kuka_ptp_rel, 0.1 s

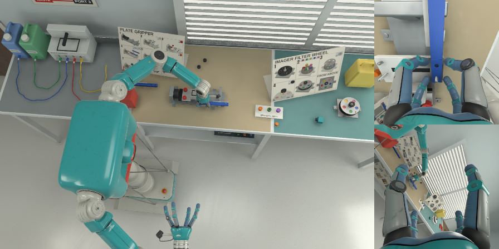R joints 40 42 9 97 128 -89 28, 420 -233 531, -10 99 -7, 92 12 36, 126, tips 0 -73 123, 72 0 123, 0 72 123, -72 0 123. L joints 37 62 -55 83 -110 71 -17, 448 434 64, 2 1 -100, 72 -70 0, 45, tips 0 29 123, 29 0 123, 0 -29 123, -29 0 123. Torso joints 619. Base. Camera 528 -316 1814, -9 32 -94, 99 10 -6

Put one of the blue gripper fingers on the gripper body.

L: PTP_REL {A1 0.29, A2 1.10, A3 0.55, A4 1.89, A5 0.00, A6 0.73, A7 1.98}
L: GRIP(51.4)
